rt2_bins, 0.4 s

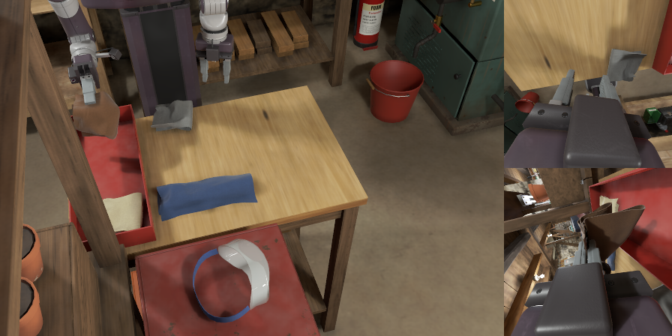R 463 -225 985, 96 1 -27, -27 -1 -96, 6. L 440 118 979, 5 -6 -100, -33 -94 4, 50. Base. Camera 1605 -40 1874, -66 14 -74, 24 97 -3

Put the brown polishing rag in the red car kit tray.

0 162 130 126 128 131 149 245 128 128 128 128 128 128 121 128 128 128
